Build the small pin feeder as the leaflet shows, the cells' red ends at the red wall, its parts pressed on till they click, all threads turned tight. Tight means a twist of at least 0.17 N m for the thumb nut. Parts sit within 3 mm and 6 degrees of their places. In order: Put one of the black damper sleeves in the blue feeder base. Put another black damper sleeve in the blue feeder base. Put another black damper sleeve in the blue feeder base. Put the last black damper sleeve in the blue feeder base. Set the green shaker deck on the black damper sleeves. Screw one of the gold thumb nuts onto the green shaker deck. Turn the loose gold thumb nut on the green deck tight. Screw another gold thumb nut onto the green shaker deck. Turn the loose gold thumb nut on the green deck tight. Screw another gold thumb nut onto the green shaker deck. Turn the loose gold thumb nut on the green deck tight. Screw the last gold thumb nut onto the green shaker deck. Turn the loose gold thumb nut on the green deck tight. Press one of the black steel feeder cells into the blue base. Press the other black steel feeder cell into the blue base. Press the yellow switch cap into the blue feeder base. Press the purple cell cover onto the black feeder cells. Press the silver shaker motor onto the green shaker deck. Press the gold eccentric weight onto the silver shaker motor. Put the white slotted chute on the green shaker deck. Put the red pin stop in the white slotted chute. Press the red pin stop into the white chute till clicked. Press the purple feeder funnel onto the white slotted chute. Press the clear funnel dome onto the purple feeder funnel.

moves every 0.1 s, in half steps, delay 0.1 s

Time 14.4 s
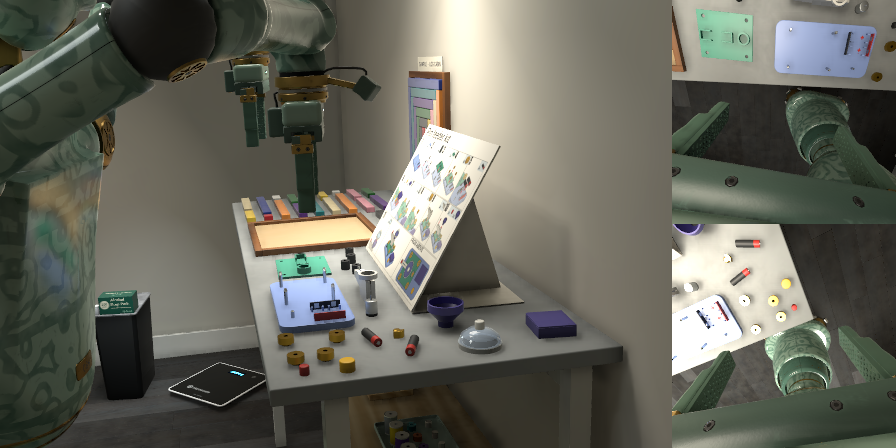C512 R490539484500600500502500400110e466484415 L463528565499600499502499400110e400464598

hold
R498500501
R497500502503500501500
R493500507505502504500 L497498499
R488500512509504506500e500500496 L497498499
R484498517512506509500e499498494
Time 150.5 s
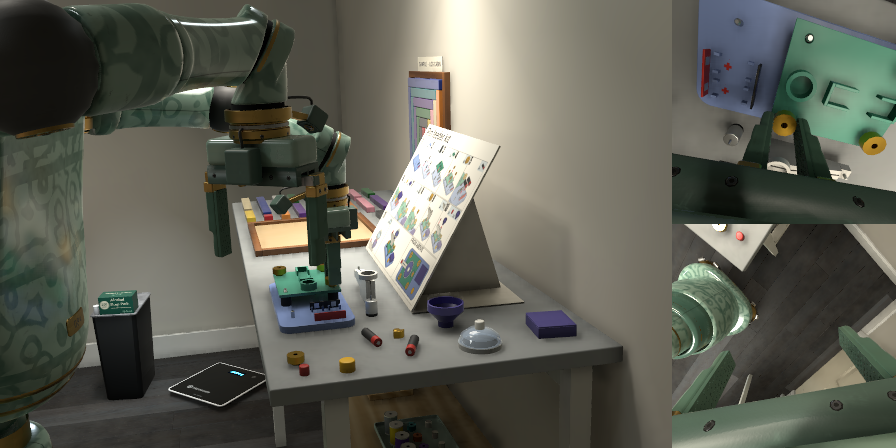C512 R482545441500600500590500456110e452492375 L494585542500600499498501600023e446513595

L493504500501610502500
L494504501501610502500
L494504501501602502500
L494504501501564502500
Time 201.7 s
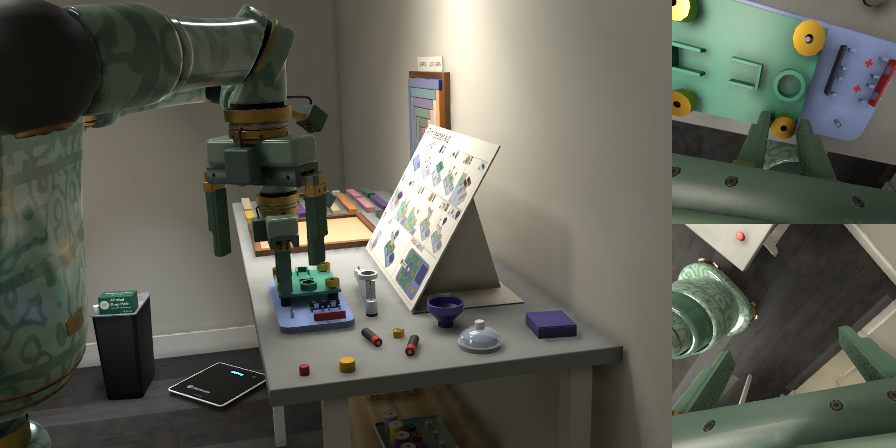C512 R481545441500600500590500456110e452492375 L474586538500600500541501409028e445499597

L498498501499382498500
L497498499500390500500
L497500499500430500500
hold
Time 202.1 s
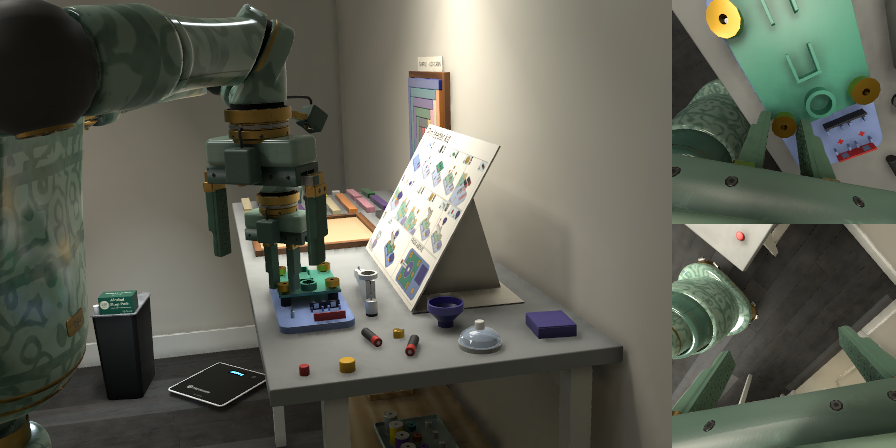C512 R481545441500600500590500456110e452492375 L473586538500600501592500460028e446495595

L500498500
L500498500500500500500
hold
L498500501500500500472
hold
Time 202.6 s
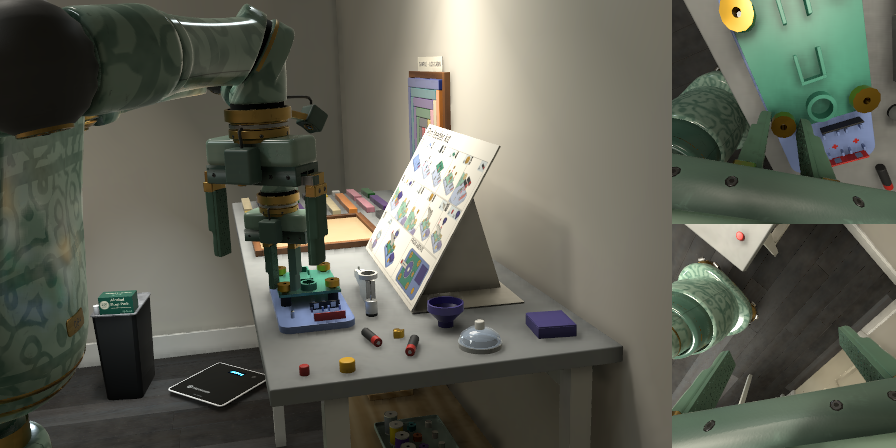C512 R481545441500600500590500456110e452492375 L473586539500600501592500462028e446495595

hold
hold
L499500498500502500500
L499500498500512500500
L499500498500530500500
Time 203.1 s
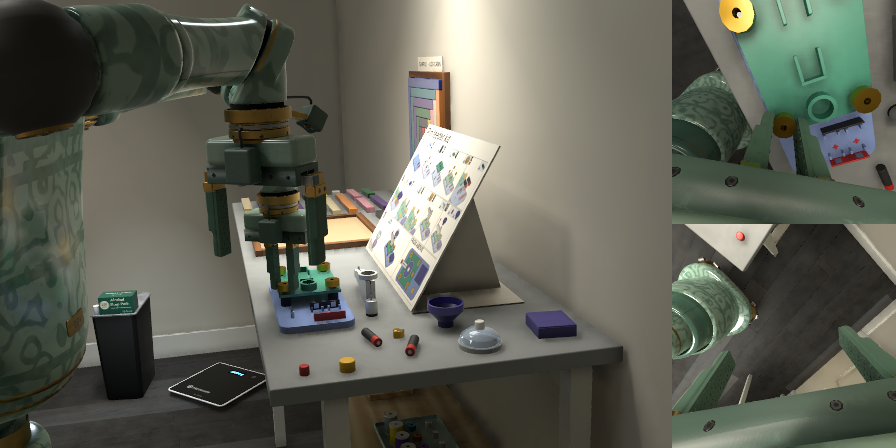C512 R481545441500600500590500456110e452492375 L473586539500600501592500460022e446495595

L500502500500562500500
L500504500500592500500
L500506500500606500500
L500508500500610500500
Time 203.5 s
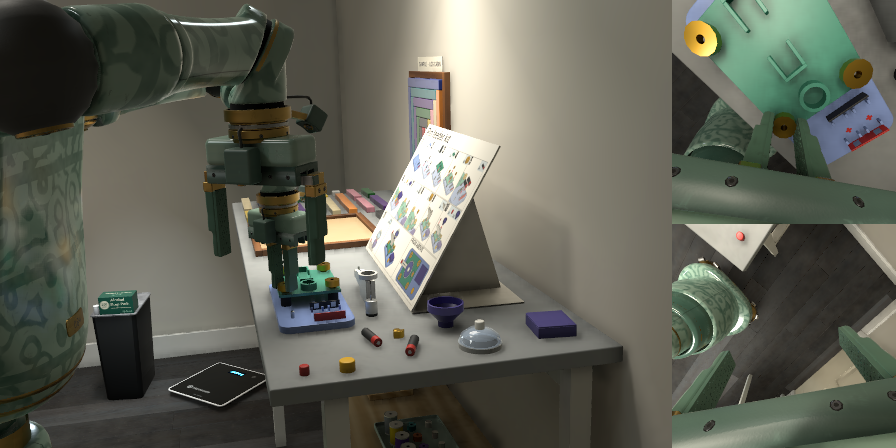C512 R481545441500600500590500456110e452492375 L473586539500600500559500419022e445498597

L500508500501610502500
L500508500503608501500
L500508500502610499500
L500508500500610500500
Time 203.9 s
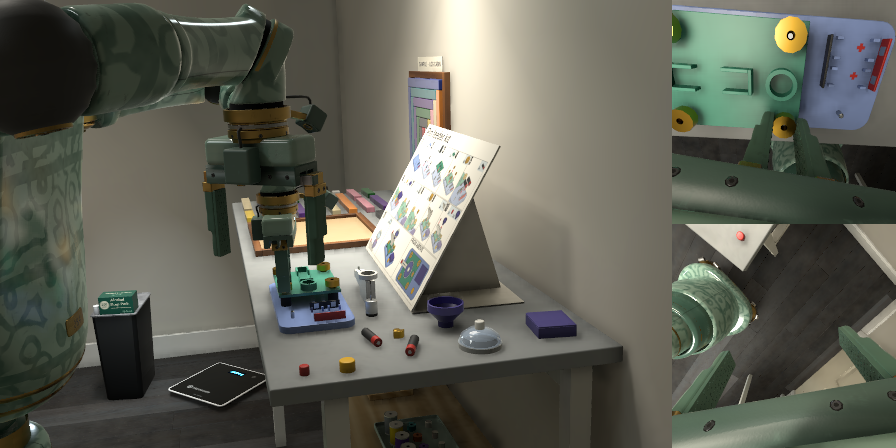C512 R481545441500600500590500456110e452492375 L473586538500600500481500402022e444501598

L498508501501610502500
L498508501503610501500e500510500
L500508500503610501500e502506499
L500508500502608499500
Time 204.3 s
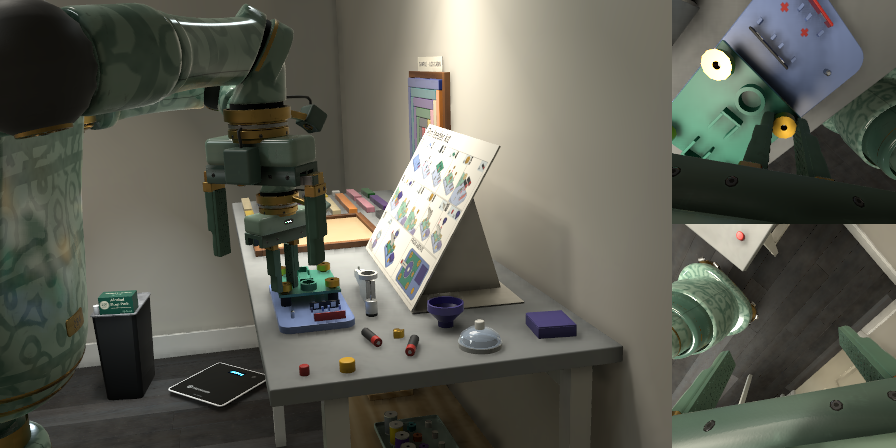C512 R481545441500600500590500456110e452492375 L473586538500600500415500447022e443503599

L498508501500610500500
L498508501502610499500
L498508501502610499500
L498508501503610501500
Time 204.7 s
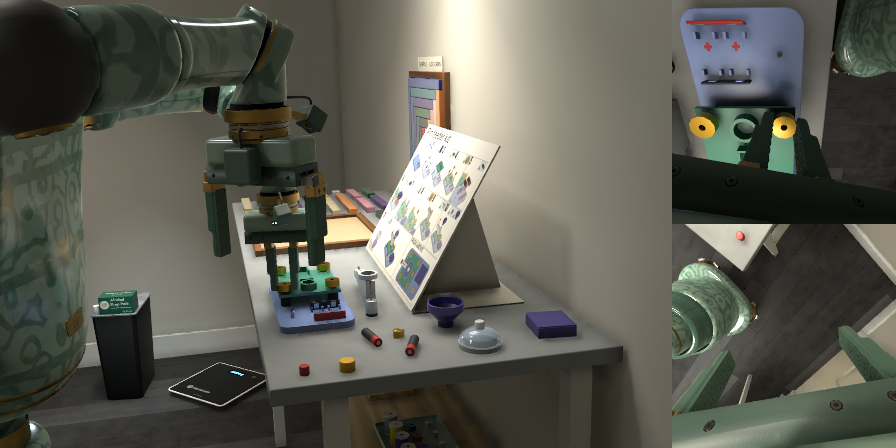C512 R481545441500600500590500456110e452492375 L473586538500600499403501526022e442506600

L498508501503610501500
L498508501501610502500
L498508501501610502500e498510501
L498508501501608502500e500508500
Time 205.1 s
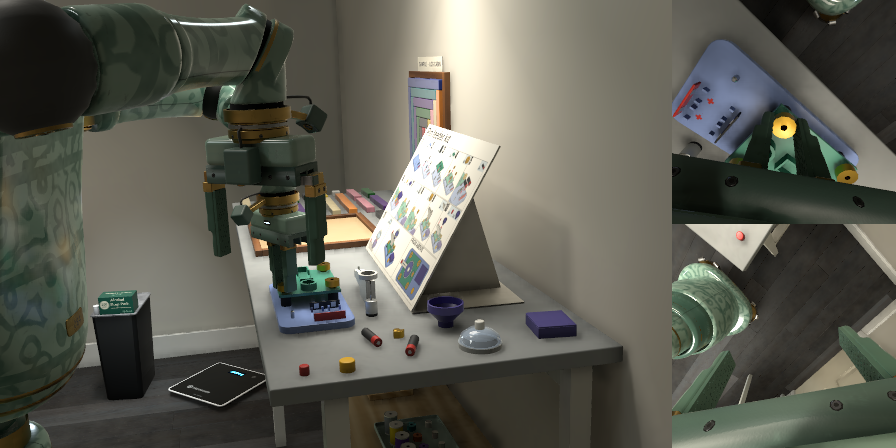C512 R481545441500600500590500456110e452492375 L474586538500600499453501588022e442508600

L498510501501608502500e500512500
L498510501501608502500e498514501
L498508501501594502500
L498508501501578502500
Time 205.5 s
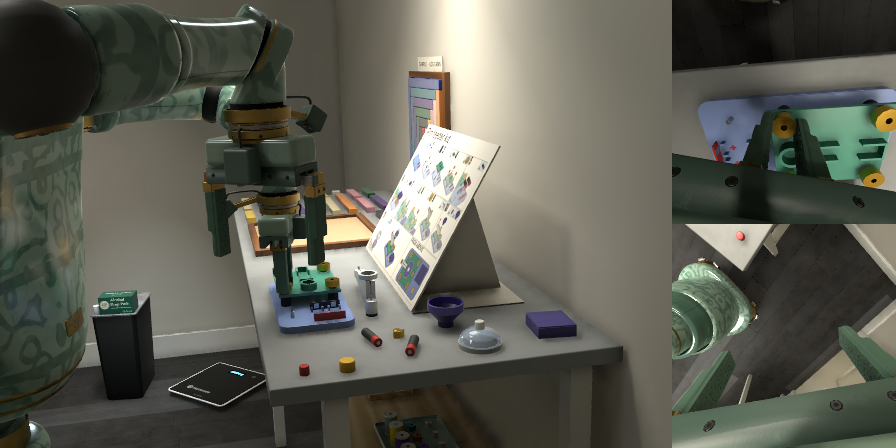C512 R481545441500600500590500456110e452492375 L474586538500600499531501595022e441510600

L498508501501572502500
L498508501501572502500
L498508501501572502500
L498508501502566499500
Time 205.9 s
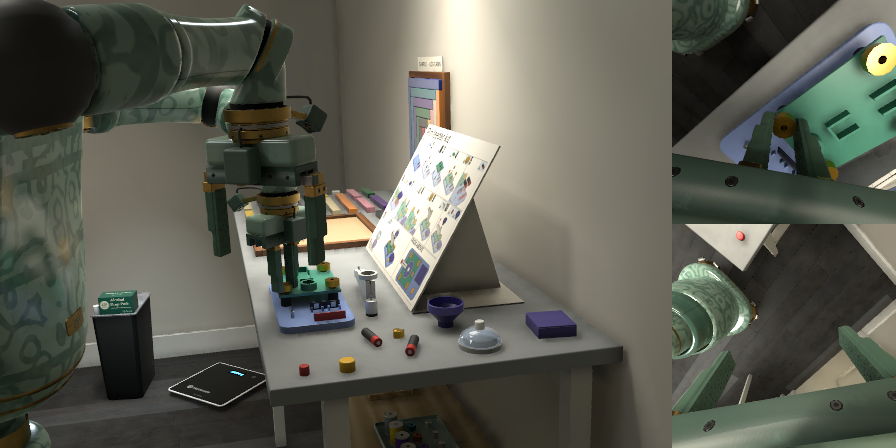C512 R481545441500600500590500456110e452492375 L474586538500600499576501565022e441511600

L498508501502542499500
hold
hold
hold
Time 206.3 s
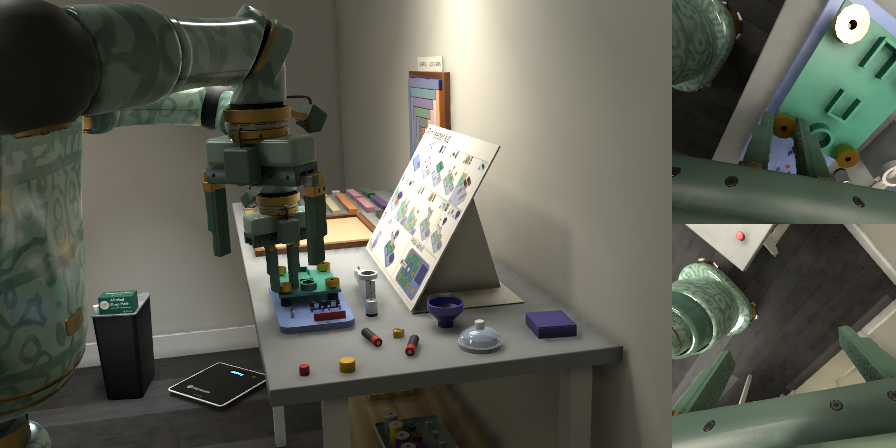C512 R481545441500600500590500456110e452492375 L474586538500600500589500545022e441512601

L498508501501502502510
L498508501501502502506
hold
hold
